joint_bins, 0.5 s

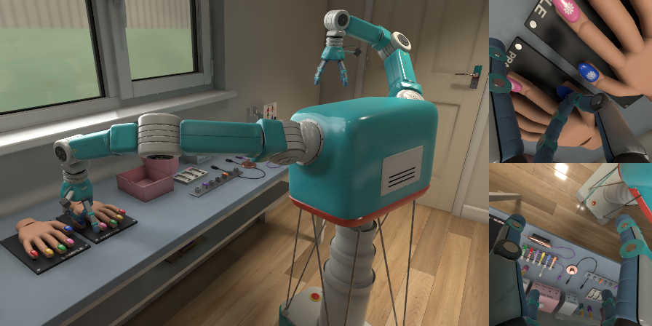R joints 126 68 -68 109 133 -106 -12, 328 -187 373, 0 0 -100, 0 100 0, 126, tips 0 -73 123, 72 0 123, 0 72 123, -72 0 123. L joints 56 98 -75 61 114 -64 -100, 399 741 54, 14 6 -99, -29 96 2, 0, tips 0 6 123, 90 0 114, 0 -4 122, -89 0 114. Torso joints 302. Base. Camera -557 834 560, 76 -53 -37, -57 -82 0

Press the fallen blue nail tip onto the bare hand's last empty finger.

128 127 128 127 128 128 128 255 128 128 128 128 128 128 128 128 128 128 128 128 124 124 128 126 129 132 127 0 128 121 123 125 128 130 128 138 120 129 128 128 128 128 128 128
